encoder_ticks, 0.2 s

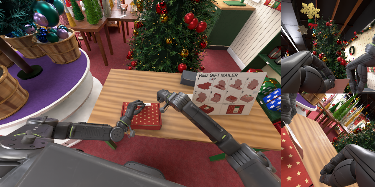R joints 37 26 -58 104 24 -57 24, 519 6 142, 19 10 -98, 76 62 21, 0, tips 13 32 105, 18 41 105, 4 42 106, -10 43 102, -24 44 92. L joints 23 50 -82 114 95 61 -23, 434 87 179, 71 -63 -32, -60 -30 -74, 0, tips 11 -35 103, 18 -42 104, 2 -43 103, -9 -37 47, -18 -35 42. Torso joints 799. Base. Head 15 52. Camera 126 20 683, 60 16 -78, 26 -97 0
2467,2340,1388,3233,2322,1404,2321,0,13,32,105,18,41,105,4,42,106,-10,43,102,-24,44,92,2308,2614,1120,3351,3131,2739,1786,0,11,-35,103,18,-42,104,2,-43,103,-9,-37,47,-18,-35,42,799,0,0,2048,2219,2634

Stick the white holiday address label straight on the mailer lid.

2467,2340,1388,3232,2322,1404,2321,0,13,40,102,17,38,105,4,40,105,-10,43,102,-23,44,92,2309,2615,1116,3341,3122,2732,1799,0,18,-59,91,16,-27,95,4,-32,96,-9,-36,46,-18,-35,42,799,0,0,2048,2219,2634
